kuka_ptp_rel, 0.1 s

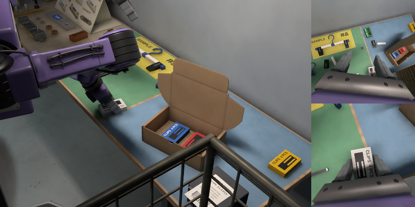R joints 93 -4 54 104 29 79 98, 397 74 822, 50 4 -87, 9 -100 0, 62. L joints 87 59 111 123 41 104 18, 512 178 1125, 52 -11 -85, -20 -98 0, 68. Torso joints 787. Base. Camera 149 -969 1632, 29 74 -60, 93 -36 1

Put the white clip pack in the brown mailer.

R: PTP_REL {A1 0.05, A2 -0.01, A3 0.01, A4 0.02, A5 0.12, A6 0.04, A7 -0.12}
R: GRIP(60.5)
